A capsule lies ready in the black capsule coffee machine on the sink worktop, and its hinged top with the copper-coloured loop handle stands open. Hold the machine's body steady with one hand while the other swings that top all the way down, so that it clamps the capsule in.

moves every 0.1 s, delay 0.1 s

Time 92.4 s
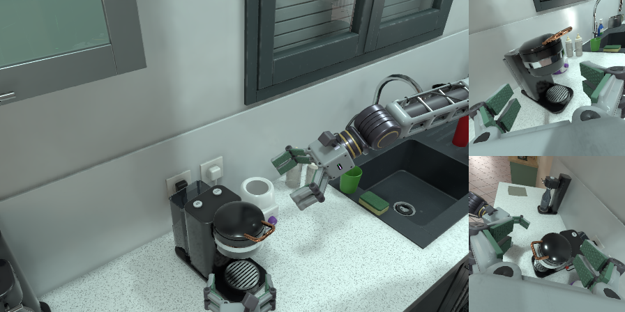C535 R525632416416550479476500597112e670596457 L500678388502519598600500498112e532615251

hold
hold
hold
hold
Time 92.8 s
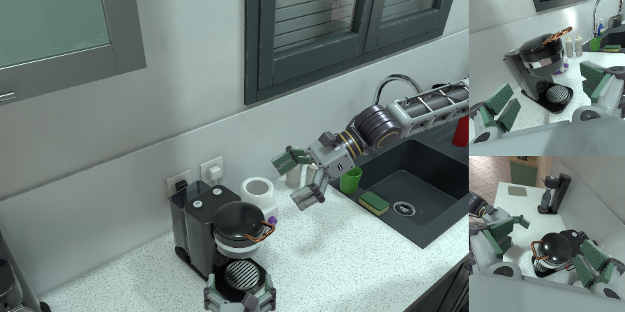C535 R526632416416550479476500597112e670596457 L500678388502519598600500498112e532615251

hold
hold
hold
hold
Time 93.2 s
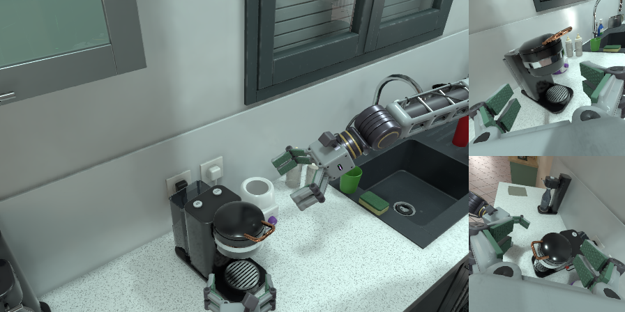C535 R526632416416550479476500597112e670596457 L500678388502519598600500498112e532615251

done
